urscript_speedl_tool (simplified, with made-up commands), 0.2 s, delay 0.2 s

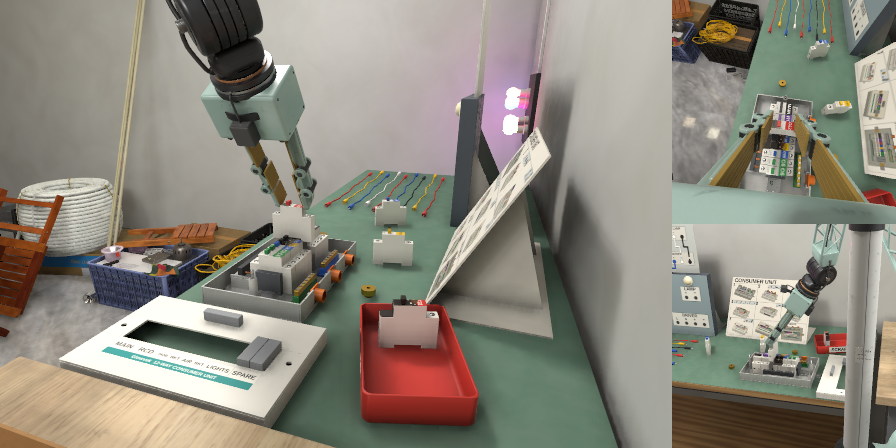R -81 192 762, 19 82 54, 94 0 -33, 44. Base. Camera 1202, 0 31 95, 100 0 0

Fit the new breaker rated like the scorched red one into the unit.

speedl(in_tool([0.000, 0.000, 0.000, 0.00, 0.00, 0.00]), a=5)
rq_move(206)
set_base([0.000, 0.000, 0.00])
